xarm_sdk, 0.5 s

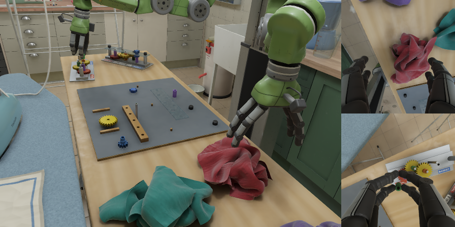R 693 -251 117, 19 -8 -98, -40 -92 0, 0, tips 18 -4 146, 18 8 146, -18 13 146, -18 -13 146. L 377 536 122, 0 0 -100, 95 -32 0, 126, tips 18 74 147, 18 -74 147, -18 -74 147, -18 74 147. Base. Camera 787 893 454, -37 -79 -49, -91 40 4
right.set_servo_cartesian([693.1, -250.7, 116.7, -179.8, -12.0, -23.4])
right.set_gripper_position(0)
right.move_thumb(18.5, -4.5, 146.0)
right.move_index(18.4, 8.5, 146.1)
right.move_middle(-18.4, 13.4, 146.5)
right.move_ring(-18.4, -13.4, 146.5)
left.set_servo_cartesian([376.8, 536.2, 121.9, -180.0, 0.0, 71.5])
left.set_gripper_position(850)
left.move_thumb(18.4, 74.0, 146.6)
left.move_index(18.4, -74.1, 146.5)
left.move_middle(-18.4, -74.1, 146.5)
left.move_ring(-18.4, 74.1, 146.5)
base.move(0.0, 0.0, 0.0)

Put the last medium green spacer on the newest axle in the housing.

right.set_servo_cartesian([693.2, -359.6, 120.2, -179.9, -12.2, -50.0])
right.move_thumb(18.5, -1.7, 145.3)
right.move_index(18.4, 5.2, 144.1)
right.move_middle(-18.4, 8.7, 144.9)
right.move_ring(-18.4, -7.7, 144.8)
left.set_servo_cartesian([377.2, 536.0, 122.3, -180.0, 0.0, 71.5])
base.move(0.1, 0.0, 0.0)
